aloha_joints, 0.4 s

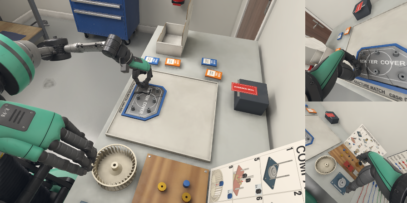R joints 124 33 -70 111 -93 98 -116, 426 -19 316, 0 -1 -100, 97 25 0, 96, tips 15 -12 123, 21 106 124, 4 106 125, -13 107 122, -28 104 102. L joints -11 60 33 127 42 -90 48, 425 460 51, -2 0 -100, -81 -58 1, 7, tips 15 -36 124, 24 -56 125, 6 -59 125, -10 -40 61, -21 -40 56. Torso joints 200. Base. Camera 631 -144 653, -17 64 -75, 96 27 2
[-0.199, 1.039, 0.583, 2.209, 0.737, -1.567, 0.836, 0.07, 0.015, -0.036, 0.124, 0.024, -0.056, 0.125, 0.006, -0.059, 0.125, -0.010, -0.040, 0.061, -0.021, -0.040, 0.056, 2.162, 0.578, -1.215, 1.946, -1.623, 1.711, -2.022, 1.00, 0.015, -0.012, 0.123, 0.021, 0.106, 0.124, 0.004, 0.106, 0.125, -0.013, 0.107, 0.122, -0.028, 0.104, 0.102, 0.200, 0.000, 0.000, 0.000]

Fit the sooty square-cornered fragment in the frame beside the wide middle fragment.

[-0.204, 1.030, 0.574, 2.203, 0.729, -1.553, 0.833, 0.00, 0.015, -0.040, 0.123, 0.023, -0.053, 0.124, 0.006, -0.057, 0.124, -0.010, -0.040, 0.061, -0.021, -0.040, 0.056, 2.162, 0.578, -1.215, 1.946, -1.623, 1.711, -2.022, 1.00, 0.015, -0.012, 0.123, 0.021, 0.106, 0.124, 0.004, 0.106, 0.125, -0.013, 0.107, 0.122, -0.028, 0.104, 0.102, 0.200, 0.000, 0.000, 0.000]
